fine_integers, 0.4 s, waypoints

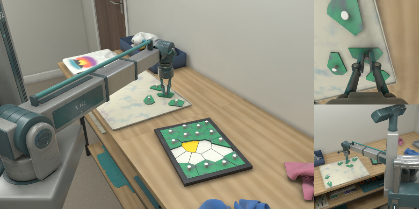R 449 686 28, 0 0 -100, 99 17 0, 12. Base. Camera 452 -683 743, -3 87 -50, 100 2 -3
44864,68598,2803,-20251,-23974,25,1170,0,0,0

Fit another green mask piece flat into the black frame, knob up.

45079,68078,5255,-20434,-23860,20,0,-15,20,-7
